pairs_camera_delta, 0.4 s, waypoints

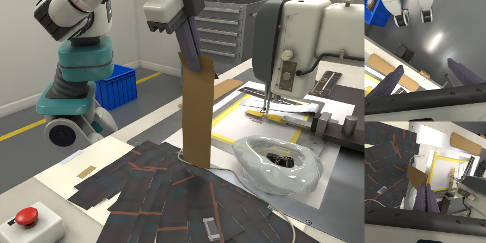R 28 -120 611, 26 64 72, 54 -72 44, 3. L -33 -432 1261, 0 88 47, -15 -47 87, 128. Camera 472, 0 -88 -48

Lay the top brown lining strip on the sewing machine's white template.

R: position x=+58 y=+65 z=+122 rotation rx=+0.4 ry=+0.2 rz=-0.3 grip=+3 | L: position x=+0 y=+0 z=+0
